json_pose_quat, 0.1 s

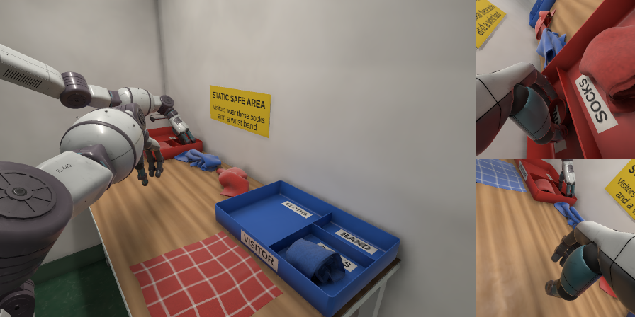R 512 -54 100, 0 1 -100, 70 71 1, 42, tips 21 26 153, 30 89 155, 6 89 155. L 855 399 26, 34 0 -94, -11 99 -4, 53, tips 21 -21 153, 30 -96 154, 6 -93 154. Base. Camera 298 -887 477, 54 76 -36, 82 -57 1
{"right": {"position": [0.512, -0.054, 0.100], "rotation": [0.001, 0.380, 0.925, 0.003], "gripper": 0.042, "thumb": [0.021, 0.026, 0.153], "index": [0.030, 0.089, 0.155], "middle": [0.006, 0.089, 0.155]}, "left": {"position": [0.855, 0.399, 0.026], "rotation": [0.171, -0.058, 0.983, -0.008], "gripper": 0.053, "thumb": [0.021, -0.021, 0.153], "index": [0.030, -0.096, 0.154], "middle": [0.006, -0.093, 0.154]}, "base": [0.000, 0.000, 0.000]}

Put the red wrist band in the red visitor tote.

{"right": {"position": [0.513, -0.054, 0.101], "index": [0.030, 0.090, 0.155], "middle": [0.006, 0.089, 0.154]}, "left": {"position": [0.856, 0.399, 0.029], "rotation": [0.170, -0.058, 0.984, -0.007], "gripper": 0.039, "thumb": [0.022, -0.029, 0.152], "index": [0.030, -0.089, 0.154]}}
